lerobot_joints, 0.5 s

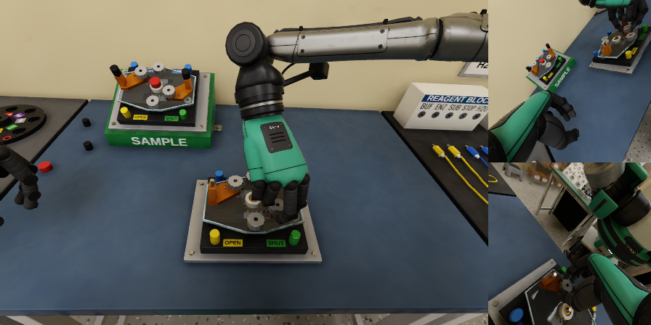R joints 126 40 -114 104 137 -102 -127, 380 -152 80, -3 0 -100, -99 -10 3, 20, tips 15 30 124, 24 64 125, 6 65 125, -10 43 56, -22 42 51. L joints 40 67 -11 133 82 -81 10, 428 205 109, 0 0 -100, -77 64 0, 21, tips 15 -28 125, 24 -65 126, 6 -64 126, -10 -40 66, -22 -39 60. Torso joints 181. Base. Head -16 32. Camera 176 -24 380, 69 -23 -69, -26 -96 6
{"right_j1.pos": 125.7, "right_j2.pos": 39.6, "right_j3.pos": -113.8, "right_j4.pos": 103.5, "right_j5.pos": 136.8, "right_j6.pos": -102.3, "right_j7.pos": -127.2, "right_grip.pos": 20, "right_thumb_x.pos": 14.8, "right_thumb_y.pos": 30.0, "right_thumb_z.pos": 124.1, "right_index_x.pos": 23.7, "right_index_y.pos": 64.4, "right_index_z.pos": 125.2, "right_middle_x.pos": 5.8, "right_middle_y.pos": 64.7, "right_middle_z.pos": 125.0, "right_ring_x.pos": -10.0, "right_ring_y.pos": 42.5, "right_ring_z.pos": 55.8, "right_little_x.pos": -21.8, "right_little_y.pos": 41.7, "right_little_z.pos": 50.8, "left_j1.pos": 40.4, "left_j2.pos": 67.4, "left_j3.pos": -10.7, "left_j4.pos": 133.2, "left_j5.pos": 81.7, "left_j6.pos": -81.4, "left_j7.pos": 9.8, "left_grip.pos": 22, "left_thumb_x.pos": 14.6, "left_thumb_y.pos": -28.4, "left_thumb_z.pos": 124.6, "left_index_x.pos": 24.0, "left_index_y.pos": -64.6, "left_index_z.pos": 125.7, "left_middle_x.pos": 6.2, "left_middle_y.pos": -64.5, "left_middle_z.pos": 125.6, "left_ring_x.pos": -10.1, "left_ring_y.pos": -40.0, "left_ring_z.pos": 66.2, "left_little_x.pos": -21.6, "left_little_y.pos": -38.8, "left_little_z.pos": 59.6, "t1.pos": 180.9, "forward.pos": 0.0, "left.pos": 0.0, "turn_left.pos": 0.0, "pan.pos": -15.6, "tilt.pos": 31.9}

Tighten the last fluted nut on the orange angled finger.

{"right_j1.pos": 125.7, "right_j2.pos": 39.5, "right_j3.pos": -113.7, "right_j4.pos": 103.5, "right_j5.pos": 136.7, "right_j6.pos": -102.7, "right_j7.pos": -127.7, "right_grip.pos": 24, "right_thumb_x.pos": 14.4, "right_thumb_y.pos": 27.9, "right_thumb_z.pos": 124.4, "right_index_x.pos": 23.3, "right_index_y.pos": 65.6, "right_index_z.pos": 125.1, "right_middle_x.pos": 5.7, "right_middle_y.pos": 65.7, "right_middle_z.pos": 125.0, "right_ring_x.pos": -9.9, "right_ring_y.pos": 42.4, "right_ring_z.pos": 55.4, "right_little_x.pos": -21.4, "right_little_y.pos": 41.6, "right_little_z.pos": 50.7, "left_j1.pos": 40.5, "left_j2.pos": 67.4, "left_j3.pos": -10.8, "left_j4.pos": 133.2, "left_j5.pos": 81.7, "left_j6.pos": -81.4, "left_j7.pos": 9.8, "left_grip.pos": 22, "left_thumb_x.pos": 14.7, "left_thumb_y.pos": -27.8, "left_thumb_z.pos": 124.5, "left_index_x.pos": 24.0, "left_index_y.pos": -64.6, "left_index_z.pos": 125.7, "left_middle_x.pos": 6.2, "left_middle_y.pos": -64.5, "left_middle_z.pos": 125.6, "left_ring_x.pos": -10.2, "left_ring_y.pos": -40.2, "left_ring_z.pos": 65.6, "left_little_x.pos": -21.3, "left_little_y.pos": -38.8, "left_little_z.pos": 59.7, "t1.pos": 180.9, "forward.pos": 0.0, "left.pos": -0.1, "turn_left.pos": 0.0, "pan.pos": -15.8, "tilt.pos": 31.9}
